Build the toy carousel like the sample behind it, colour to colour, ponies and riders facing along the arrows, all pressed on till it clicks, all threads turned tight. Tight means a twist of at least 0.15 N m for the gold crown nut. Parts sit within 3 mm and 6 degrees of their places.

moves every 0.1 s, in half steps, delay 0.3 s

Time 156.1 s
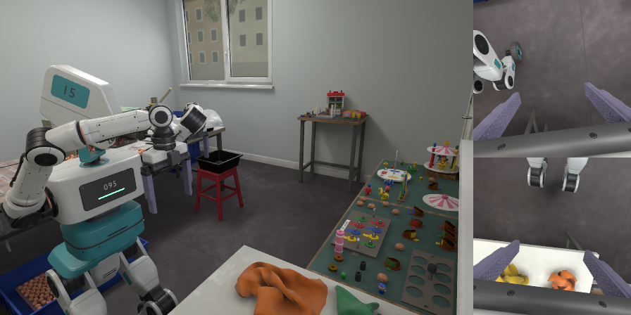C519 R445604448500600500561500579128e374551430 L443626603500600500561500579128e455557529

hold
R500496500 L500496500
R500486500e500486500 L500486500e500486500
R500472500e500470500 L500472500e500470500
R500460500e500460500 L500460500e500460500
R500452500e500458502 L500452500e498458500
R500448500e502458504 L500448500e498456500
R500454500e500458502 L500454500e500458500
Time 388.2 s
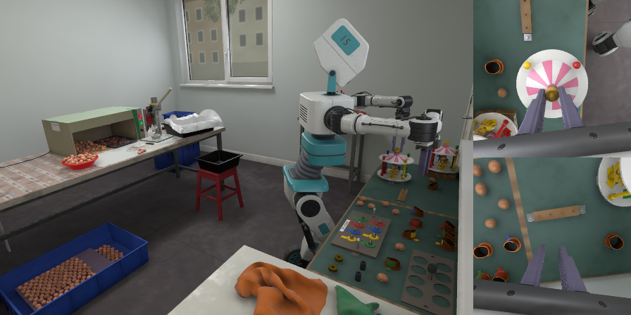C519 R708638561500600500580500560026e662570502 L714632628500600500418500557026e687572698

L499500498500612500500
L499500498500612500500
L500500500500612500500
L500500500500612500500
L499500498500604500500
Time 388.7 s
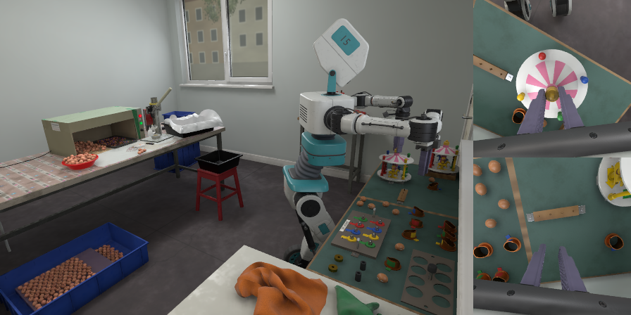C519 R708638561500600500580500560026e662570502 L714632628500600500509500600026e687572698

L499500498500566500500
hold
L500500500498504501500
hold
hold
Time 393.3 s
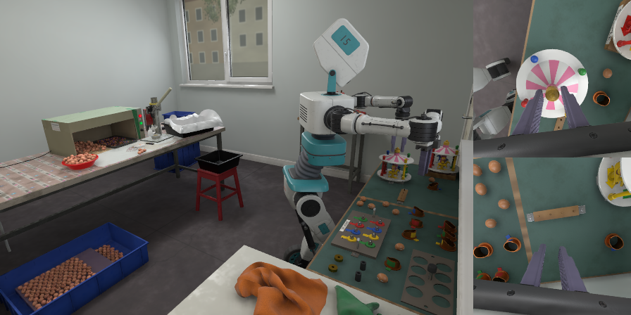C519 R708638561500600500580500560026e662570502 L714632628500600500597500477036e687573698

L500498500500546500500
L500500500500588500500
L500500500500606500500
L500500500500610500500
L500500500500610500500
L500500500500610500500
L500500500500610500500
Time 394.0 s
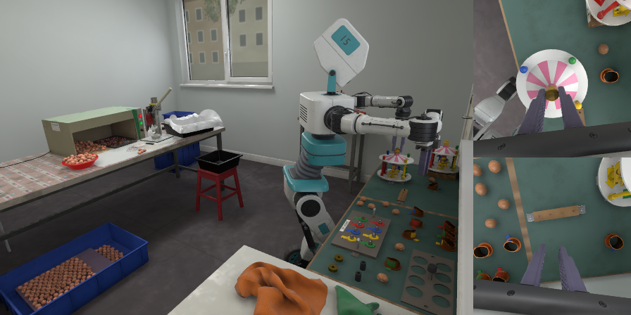C519 R708638561500600500580500560026e662570502 L714632628500600500571500430026e687573698

L499500498500610500500
L499500498500610500500
L499500498498610501500
L501500498498610501500
L499500498498610501500
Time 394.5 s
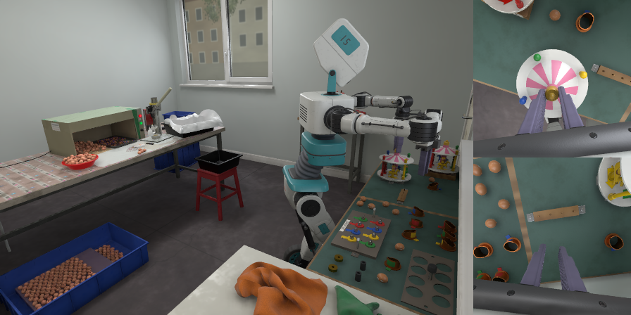C519 R708638561500600500580500560026e662570502 L714632629500600501476501403026e687572698

L499500498498610501500
L499500498501610502500
L499500498501610502500
L500500500498610501500
L500500500499610502500
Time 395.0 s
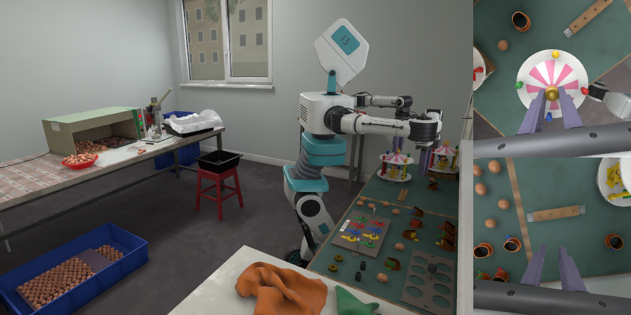C519 R708638561500600500580500560026e662570502 L714632628501600500404501471026e687572698

L500500500501610502500
L499500498500612500500
L500500500500612500500
L500500500500610500500
L500500500500610500500
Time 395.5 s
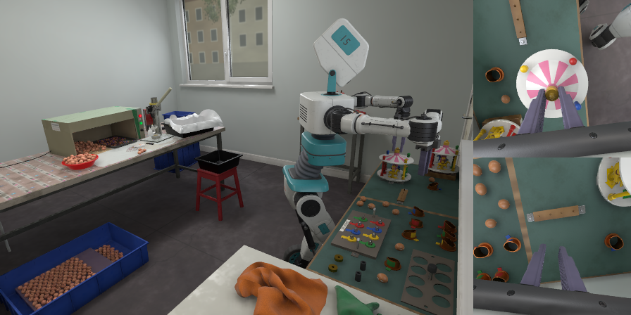C519 R708638561500600500580500560026e662570502 L714632628500600500426500568026e687572698

L500500500500610500500
L500500500500610500500
L500500500500610500500
L500500500500602500500
L500500500500564500500
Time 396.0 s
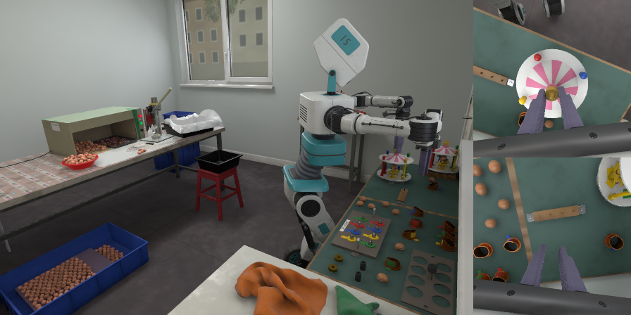C519 R708638561500600500580500560026e662570502 L714632628500600500521500598026e687572698

hold
L498500501500504500500
hold
hold
hold
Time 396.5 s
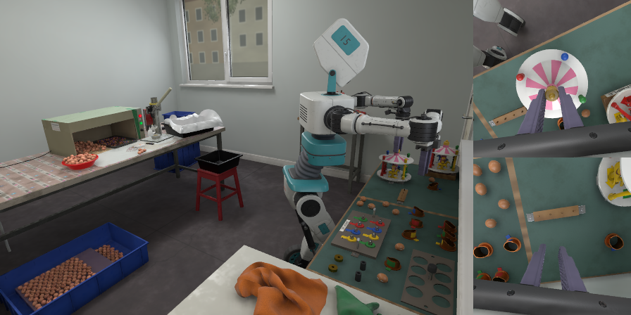C519 R708638561500600500580500560026e662570502 L714632628500600500579500561026e687572698

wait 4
L498502501500500500510
hold
hold
hold
L502500499500474500500
L502498499500430500500
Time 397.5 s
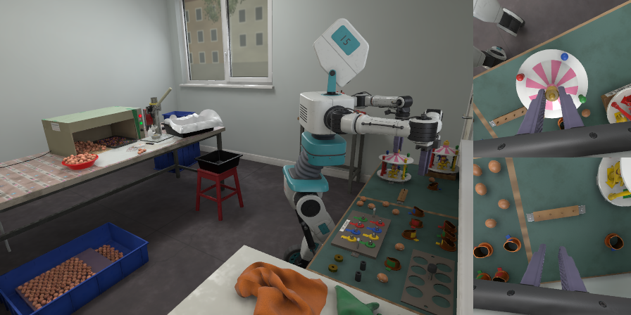C519 R708638561500600500580500560026e662570502 L714632628500600500579500561035e687572698

L500498500500402500500
L500500500500392500500
L500500500500390500500
L500500500500390500500
L500500500500390500500
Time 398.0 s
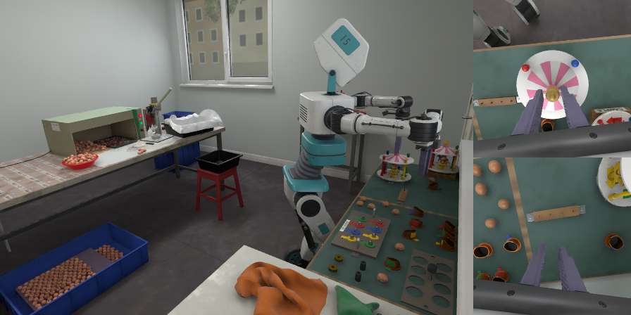C519 R708638561500600500580500560026e662570502 L714632628500600500546500589036e687572698

L500500500500390500500
L500500500500390500500
L500500500500390500500
L499500498500390500500
L499500498500390500500
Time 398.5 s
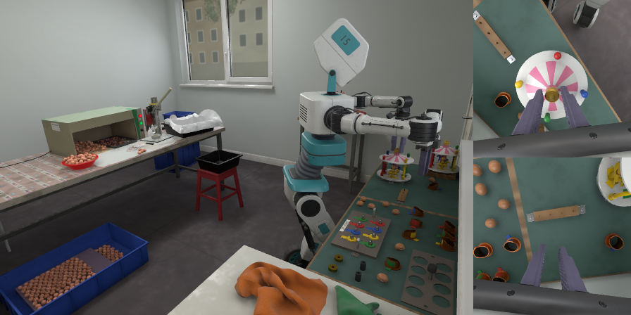C519 R708638561500600500580500560026e662570502 L714633629500600500447500585036e687573698

L500500500500390500500
L500500500500390500500
L500500500500390500500
L500500500500390500500
L500500500502390499500
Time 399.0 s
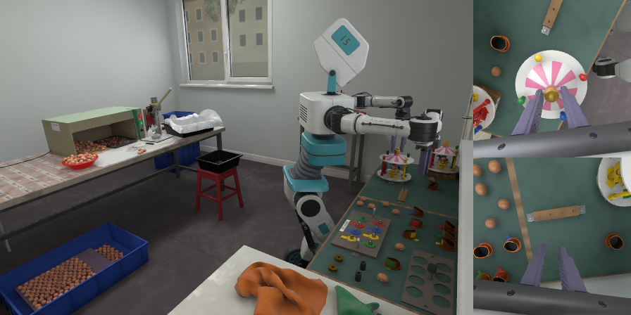C519 R708638561500600500580500560026e662570502 L714632628500600500400500497036e687573698

L500500500502390499500e501494502
L500500500499390498500
L500500500499390498500
L500500500500390500500
L500500500500390500500
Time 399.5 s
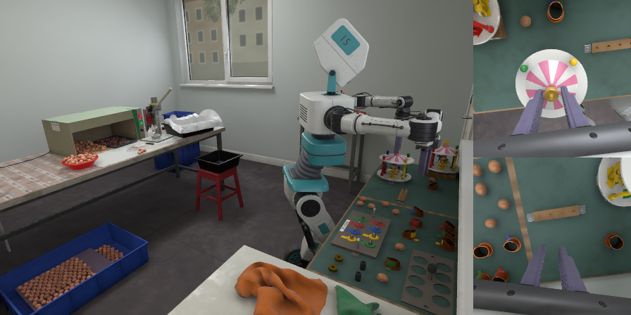C519 R708638561500600500580500560026e662570502 L714633628500600500452500412036e687573698

L500500500500390500500
L500500500500390500500
L500500500500390500500
L500500500500390500500
L500500500500416500500
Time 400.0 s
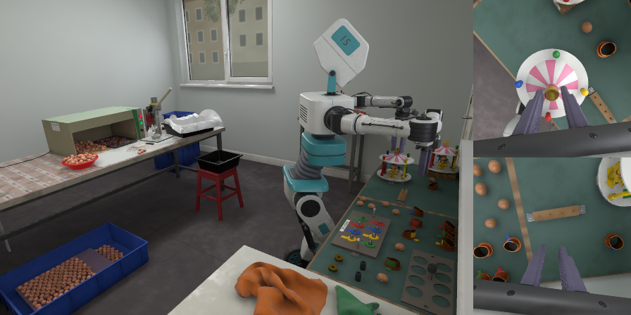C519 R708638561500600500580500560026e662570502 L714633628500600500551500414036e687573698

L500500500500460500500
hold
hold
L500500500500500500465
hold
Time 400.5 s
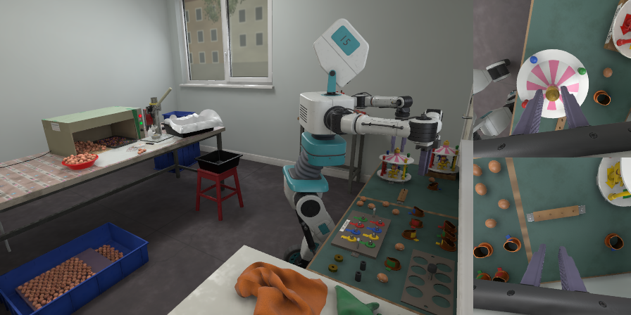C519 R708638561500600500580500560026e662570502 L714633628500600500597500476036e687573698

hold
hold
hold
hold
L500500500500508500500
L500500500500546500500
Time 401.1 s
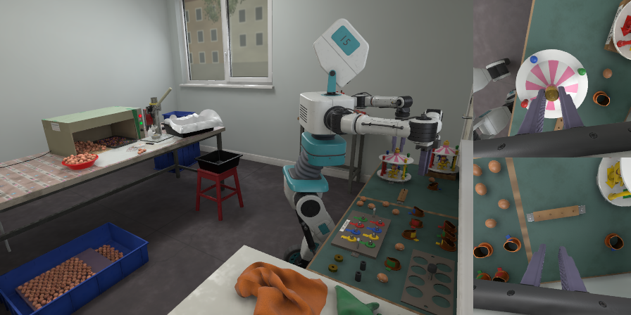C519 R708638561500600500580500560026e662570502 L714633628500600500597500477026e687573698

L500500500500586500500
L500500500500606500500
L500500500500610500500
L500500500500610500500
L500500500500610500500
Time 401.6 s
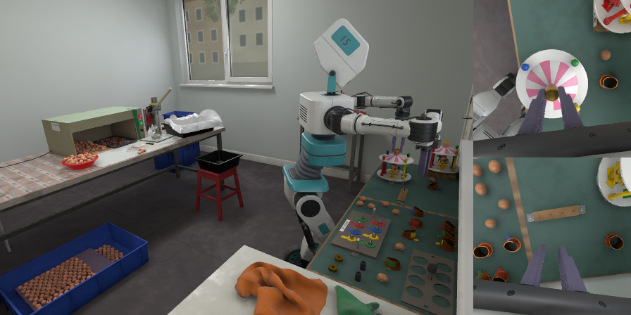C519 R708638561500600500580500560026e662570502 L714633628500600500578500438026e687573698

L500500500500610500500
L500500500500610500500
L500500500500610500500
L499500498501610502500
L499500498501610502500
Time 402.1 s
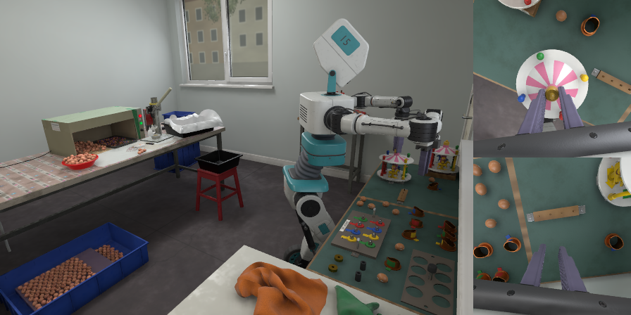C519 R708638561500600500580500560026e662570502 L714633629500600500486500401026e687573698

L499500498500610500500
L500502500498610501500
L500502500499610502500
L499500498501610502500
L499500498500612500500
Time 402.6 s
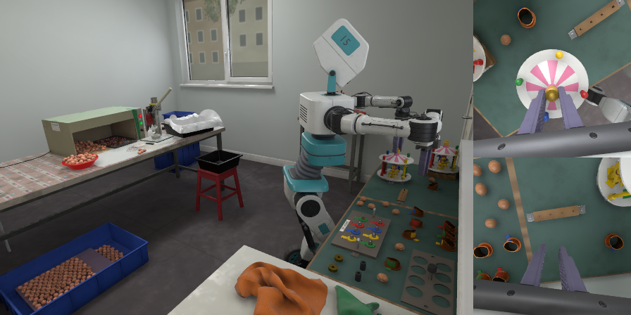C519 R708638561500600500580500560026e662570502 L714633628501600500408501461026e687572698

L499500498501612502500
L500502500501610502500
L498502499501610502500
L498502501501610502500
L498502501501610502500
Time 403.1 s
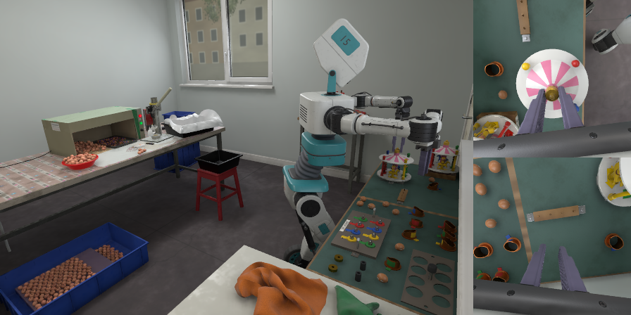C519 R708638561500600500580500560026e662570502 L714633628501600500420500560026e687572698

L498502501501610502500
L498502501501610502500
L498502501500610500500
L498502501500610500500
L498502501501602502500
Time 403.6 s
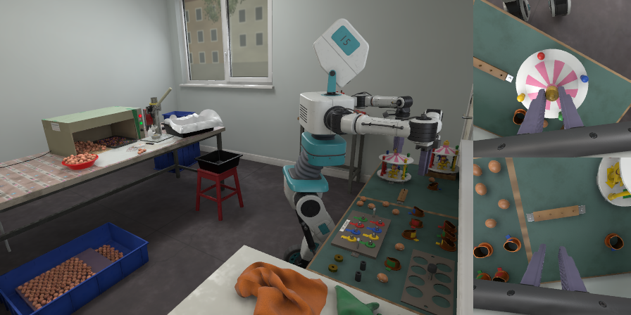C519 R708638561500600500580500560026e662570502 L714633628500600500511500599026e687572698

L500502500501564502500
L498500501500524500500
L498500501
hold
L500502500500498500511
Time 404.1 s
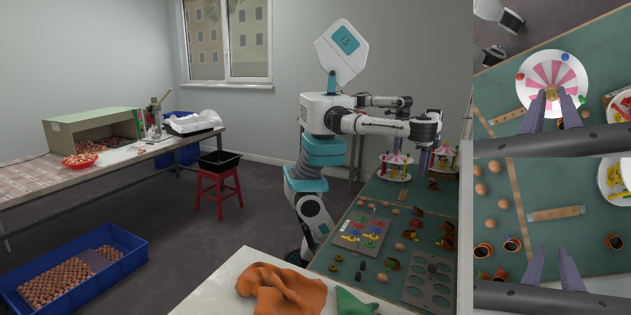C519 R708638561500600500580500560026e662570502 L714633628500600500579500561026e687572698

hold
hold
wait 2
L500498500500500500500
L500498500500492500500
L500498500500454500500
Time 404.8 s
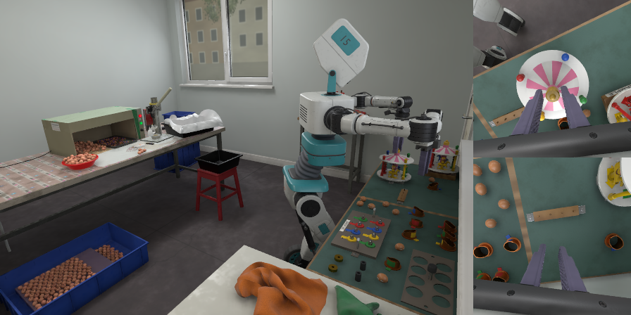C519 R708638561500600500580500560026e662570502 L714633628500600500579500561037e687573699

L500500500500414500500
L500500500500394500500
L500500500500390500500
L500500500500390500500
L500500500500390500500
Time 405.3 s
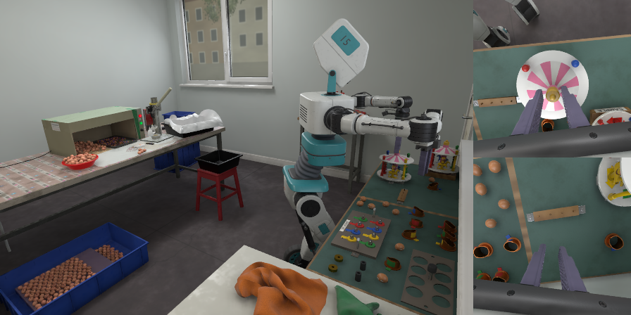C519 R708638561500600500580500560026e662570502 L713633628500600500546500589037e687573699

L502500499500390500500
L502500499500390500500
L500500500500390500500
L500500500500390500500
L500500500500390500500
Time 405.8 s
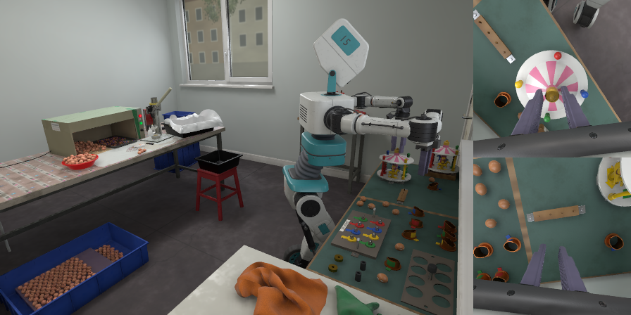C519 R708638561500600500580500560026e662570502 L714633628500600500446500584037e687573698

L500500500499390498500
L500500500499390498500
L500500500500390500500e501494502
L500500500500390500500
L499500498500390500500
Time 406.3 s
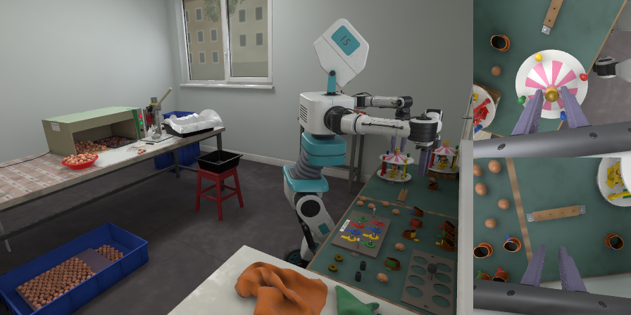C519 R708638561500600500580500560026e662570502 L714633628500600500400500497037e687573698

L498500501500390500500
L500500500500390500500
L500500500500390500500
L500500500500390500500
L500500500500390500500
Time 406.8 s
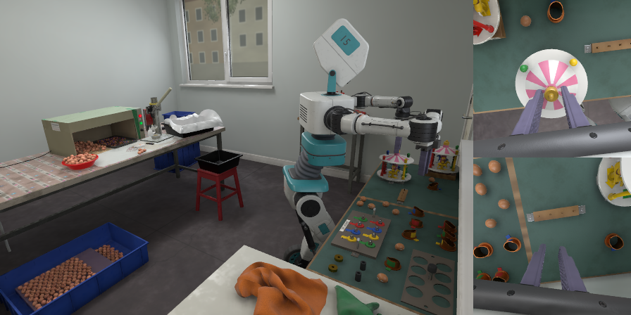C519 R708638561500600500580500560026e662570502 L713633628500600500452500412037e687572698

L500500500500390500500
L500500500502392499500
L500500500502392499500
L500500500499390498500
L500500500499396498500
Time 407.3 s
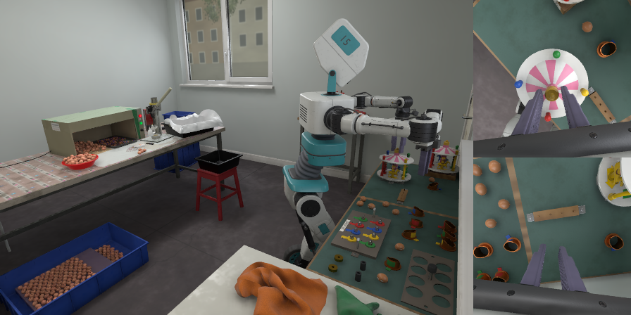C519 R708638561500600500580500560026e662570502 L714633628500600500551500414037e687573698

L500500500500436500500
L500500500501478502500
hold
hold
L500500500500500500464
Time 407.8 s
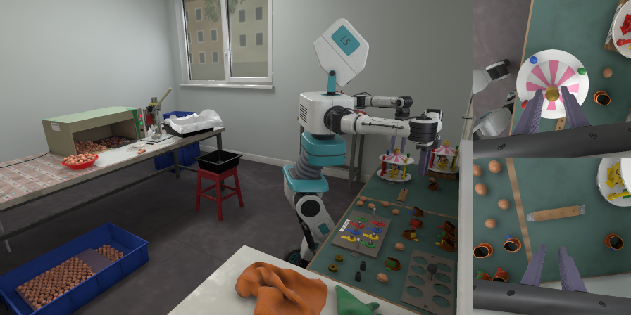C519 R708638561500600500580500560026e662570502 L714633628500600500597500476037e687573698

hold
hold
hold
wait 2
L500500500500526500500
L500500500500570500500
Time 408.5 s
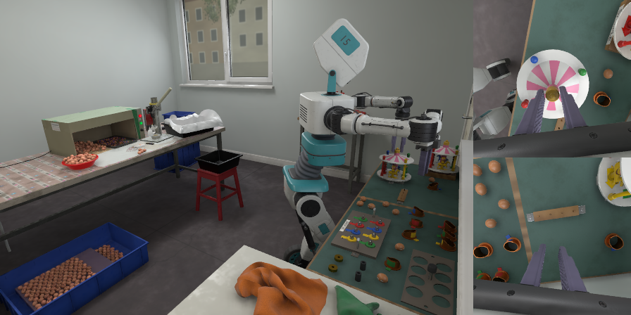C519 R708638561500600500580500560026e662570502 L714633628500600500597500477026e687573698

L500500500500600500500
L500500500500608500500
L500500500498610501500
L500500500498610501500
L500500500498610501500
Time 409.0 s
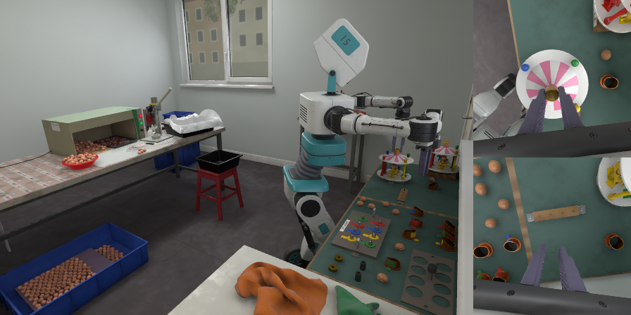C519 R708638561500600500580500560026e662570502 L714633628500600501578500437025e687573698

L499500498500610500500
L499500498500610500500
L500500500498610501500
L500500500499610502500
L499500498501610502500
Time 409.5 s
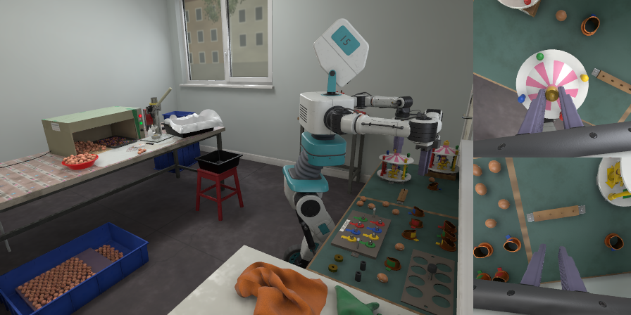C519 R708638561500600500580500560026e662570502 L714633629500600501486501401025e687573698

L499500498500610500500
L498500499498610501500
L500500500499610502500
L499500498501610502500
L498500499501610502500
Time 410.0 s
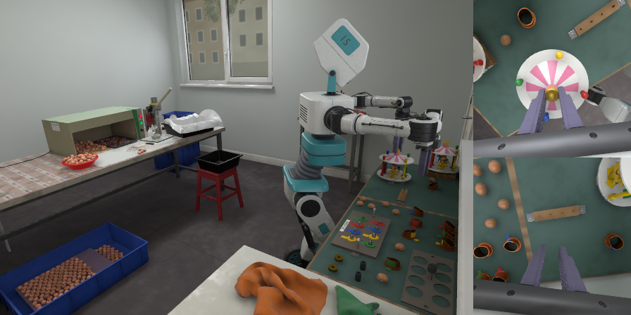C519 R708638561500600500580500560026e662570502 L714633628501600501408501462025e687573698

L498500501501610502500
L498502501501610502500
L498502501501610502500
L498502501501610502500
L498502501501610502500
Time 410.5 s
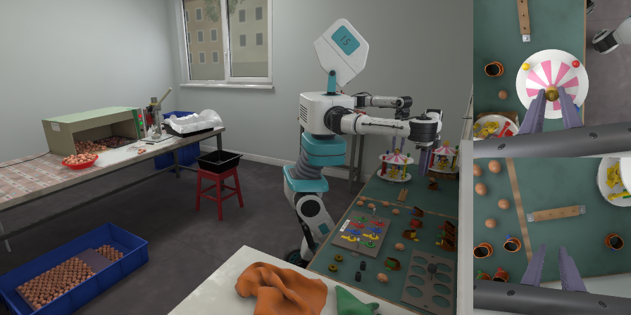C519 R708638561500600500580500560026e662570502 L714633628501600500420501560025e687573698

L498502501501610502500
L498502501501610502500
L498502501500610500500
L498502501500610500500
L500502500500586500500
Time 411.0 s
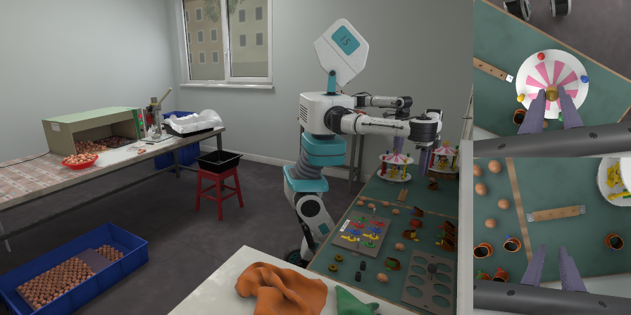C519 R708638561500600500580500560026e662570502 L714633628500600500511500599025e687573699

L500502500502542499500
hold
hold
L500502500500500500500
hold
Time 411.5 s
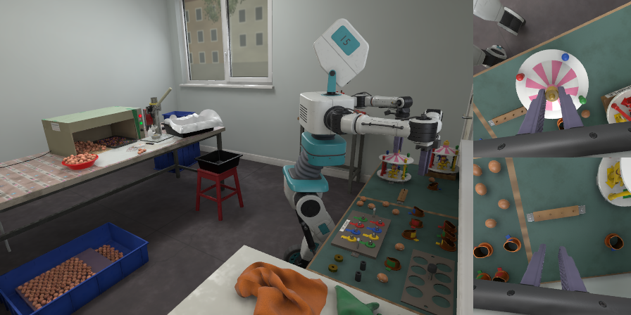C519 R708638561500600500580500560026e662570502 L714633628500600500579500561025e687573698

hold
hold
L498500501500498500511
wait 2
L500500500500500500500
hold
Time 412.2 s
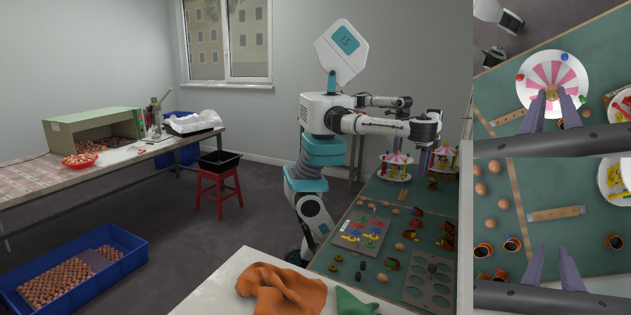C519 R708638561500600500580500560026e662570502 L714633628500600500579500561025e687573698

hold
L500500500500474500500
L500500500500430500500
L500500500500402500500
L500500500500392500500
L500500500500390500500
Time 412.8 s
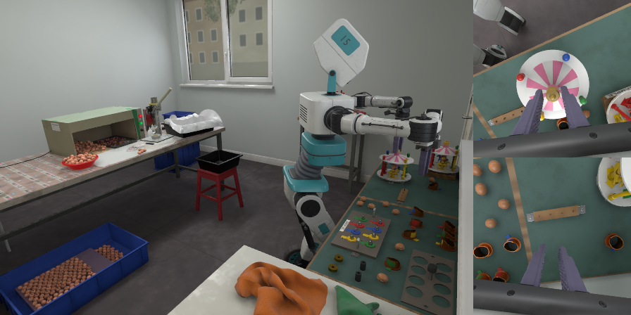C519 R708638561500600500580500560026e662570502 L714633628500600500574500567036e687573698

L500500500500390500500
L500500500500390500500
L500500500500390500500
L500500500500390500500
L500500500500390500500
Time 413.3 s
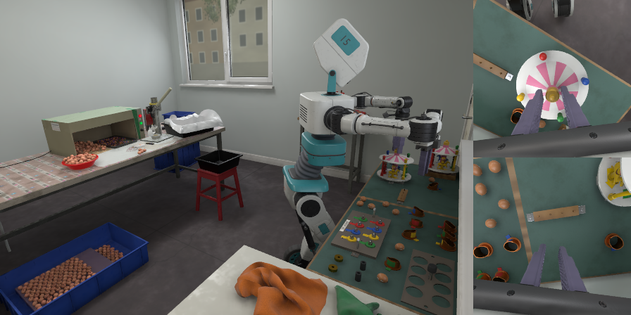C519 R708638561500600500580500560026e662570502 L714633628500600500485500599036e687573698

L500500500500390500500
L500500500500390500500
L500500500500390500500
L500500500499390498500
L500500500499390498500
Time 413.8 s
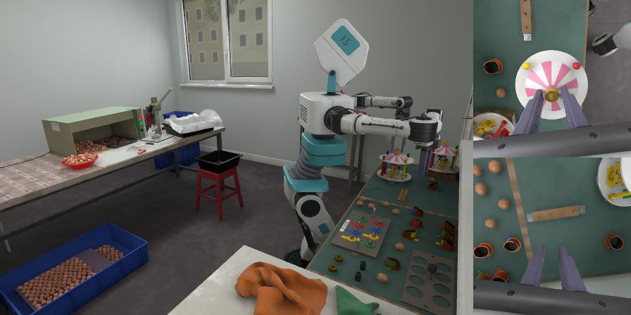C519 R708638561500600500580500560026e662570502 L714633628500600500407500538036e687573698

L500500500500390500500e502492499
L500500500500390500500
L500500500500390500500
L500500500500390500500
L500500500500390500500
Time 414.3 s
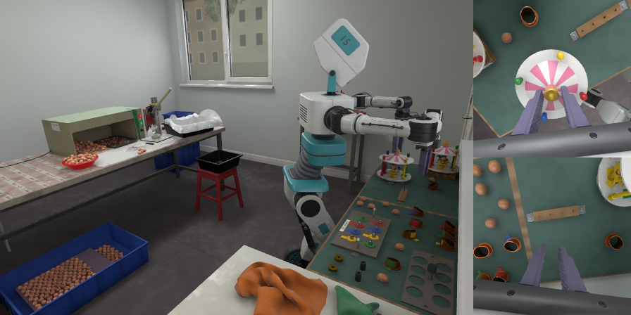C519 R708638561500600500580500560026e662570502 L714633629500600500421500439036e687573698

L500500500500390500500
L500500500500390500500
L500500500500390500500
L500500500500390500500
L500500500500390500500
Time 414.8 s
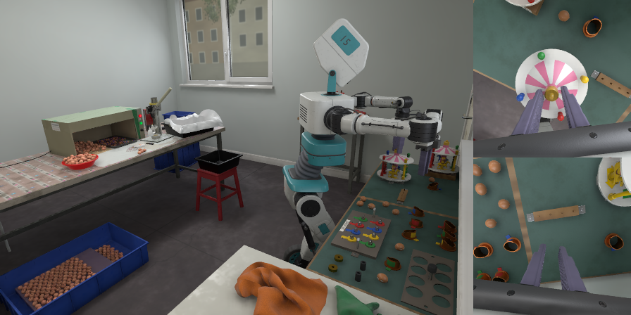C519 R708638561500600500580500560026e662570502 L714633628500600500512500401036e687573698

L500500500500390500500
L500500500502416499500
L500500500502460499500
L500500500500490500500
hold
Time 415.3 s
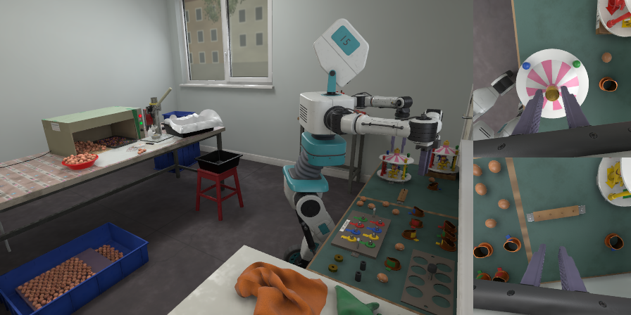C519 R708638561500600500580500560026e662570502 L714633628500600500592500460036e687573699

hold
L500500500500500500464
hold
hold
hold
hold
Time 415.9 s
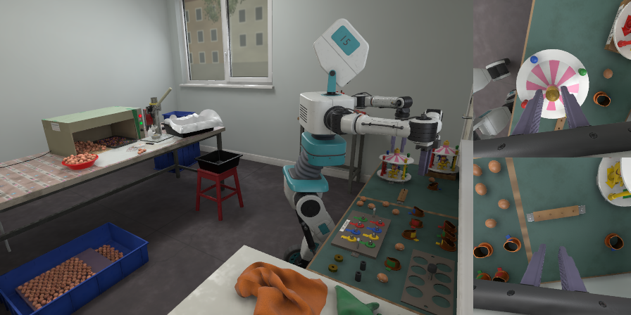C519 R708638561500600500580500560026e662570502 L714633628500600500597500477036e687573698

hold
L500500500500526500500
L500500500500570500500
L500500500500598500500
L500500500500608500500
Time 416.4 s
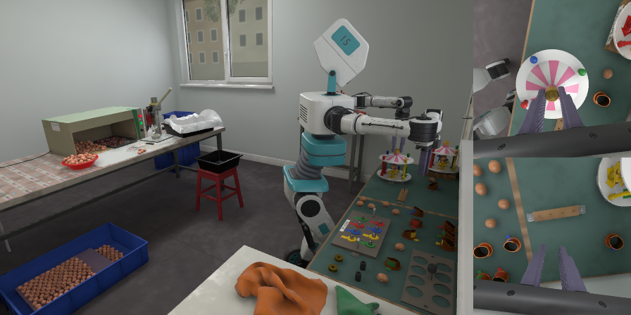C519 R708638561500600500580500560026e662570502 L714633628500600500597500475026e687573698

L500500500500610500500
L500500500500610500500
L500500500500610500500
L500500500500610500500
L499500498501610502500
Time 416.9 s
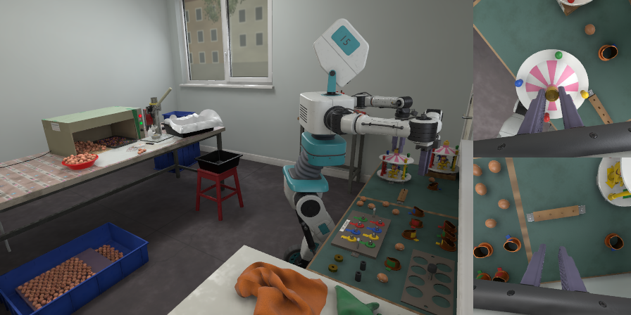C519 R708638561500600500580500560026e662570502 L714633628500600500537500407026e687573698

L499500498501610502500
L499500498500610500500
L500500500500610500500
L500500500498610501500
L500500500499610502500
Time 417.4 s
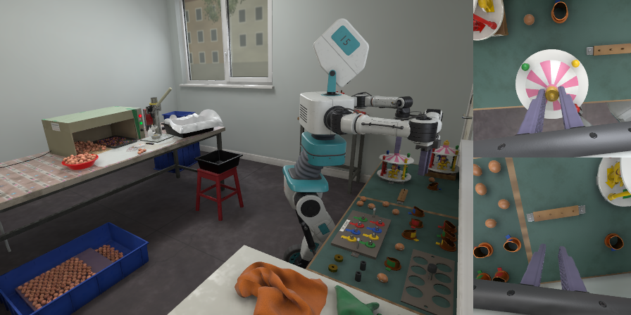C519 R708638561500600500580500560026e662570502 L714633628500600500439501421026e687573698

L499500498501610502500
L498500499500610500500
L498500499500610500500
L500500500501610502500
L500500500501612502500
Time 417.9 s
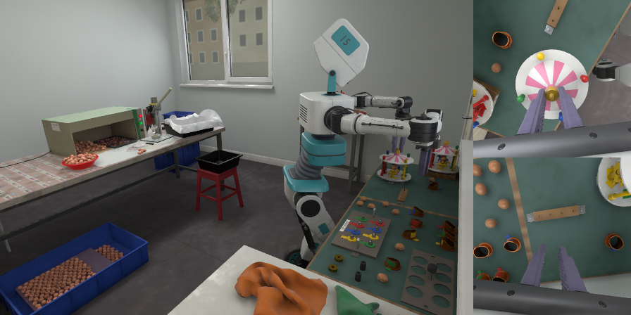C519 R708638561500600500580500560026e662570502 L714633628500600500401500512026e687573698

L500500500500612500500
L498502501500612500500
L498500501501612502500
L500500500501612502500
L500500500500612500500
